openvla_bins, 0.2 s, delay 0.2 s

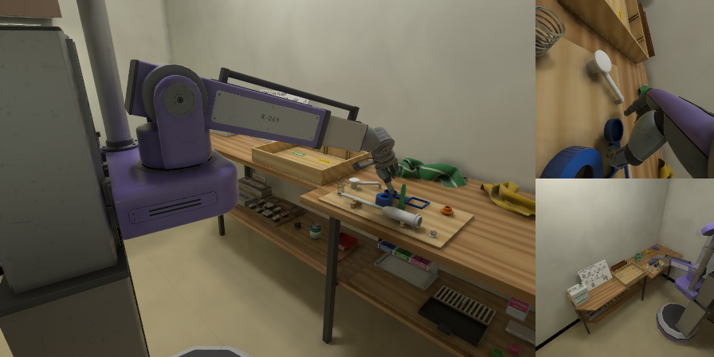R 417 29 1063, 44 86 27, 16 -37 92, 37, tips 15 9 122, 15 86 123, 7 36 87, -9 31 78, -18 32 71. Base. Camera 1254, -2 -93 -37

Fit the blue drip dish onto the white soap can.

129 129 129 128 128 128 88 128 131 128 128 128 128 128 128 128 128 128 128 128 128 128 128 128 128
